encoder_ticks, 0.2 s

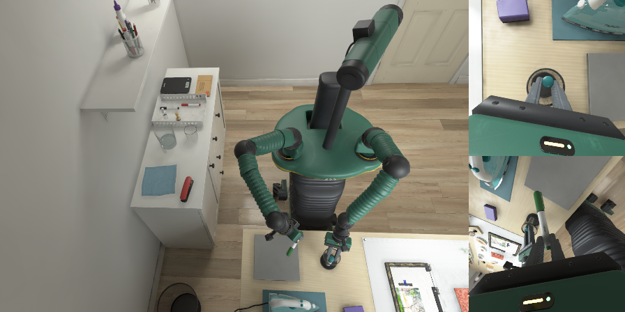R joints 57 60 77 93 147 -70 69, 499 -174 229, -9 44 -90, -75 -62 -22, 16. L joints -2 52 28 106 97 -22 80, 538 0 47, 34 -9 -94, -24 -97 0, 24. Torso joints 672. Base. Camera 956 -348 1544, -55 -9 -83, -5 100 -7
2696,2731,2919,3110,3716,1248,2835,16,2027,2638,2364,3256,3151,1795,2956,24,672,0,0,2048

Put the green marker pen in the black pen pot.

2697,2734,2917,3105,3721,1246,2838,1,2023,2641,2359,3256,3141,1799,2968,0,672,0,0,2048
